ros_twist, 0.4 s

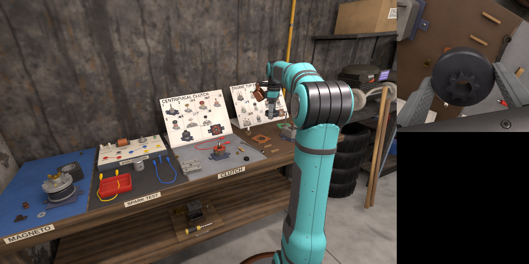R 650 -193 196, 0 0 -100, -78 62 0, 74. Base. Camera -311 360 583, 90 -13 -42, -18 -98 -6

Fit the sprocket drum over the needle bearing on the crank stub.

twist: {linear: {x: -0.046, y: 0.270, z: -0.073}, angular: {x: 0.00, y: 0.00, z: 0.00}}
gripper: {position: 0.069}
cmd_vel: {linear: {x: 0.000, y: 0.000}, angular: {z: 0.000}}
